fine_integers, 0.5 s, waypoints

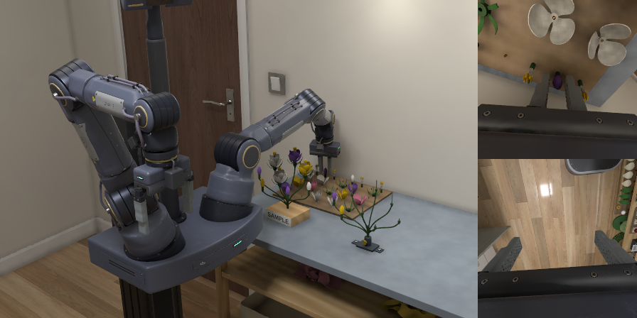R 358 -336 416, 0 0 -100, 0 100 0, 110. L -44 821 40, -5 13 -99, -95 -31 0, 23. Base. Camera 1239 -1063 973, -63 68 -36, 74 67 -4
35796,-33619,41598,-22,-31404,-10,11000,-4412,82056,4023,-24766,17986,1724,2276,0,0,0

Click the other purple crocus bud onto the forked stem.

35797,-33628,41595,-22,-31409,-26,11000,-4417,82057,3434,-24758,17969,1727,1676,11,-16,1
